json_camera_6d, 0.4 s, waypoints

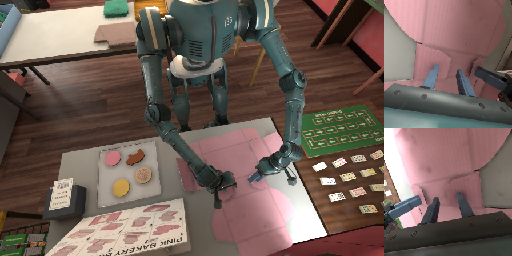R 161 255 770, 52 43 73, -83 46 32, 40. L 276 225 785, -42 66 62, -84 -3 -54, 40. Base. Camera 831, -1 -49 -87
{"right": {"position": [0.161, 0.255, 0.770], "rotation": [0.195, 0.777, -0.598, -0.830, 0.456, 0.321], "gripper": 0.040}, "left": {"position": [0.276, 0.225, 0.785], "rotation": [0.337, 0.749, -0.571, -0.841, -0.034, -0.541], "gripper": 0.040}, "base": [0.000, 0.000, 0.000]}

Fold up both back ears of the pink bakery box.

{"right": {"position": [0.131, 0.246, 0.738], "rotation": [0.196, 0.781, -0.593, -0.830, 0.454, 0.324], "gripper": 0.040}, "left": {"position": [0.304, 0.201, 0.761], "rotation": [0.336, 0.749, -0.571, -0.838, -0.038, -0.544], "gripper": 0.040}, "base": [0.000, 0.000, 0.000]}
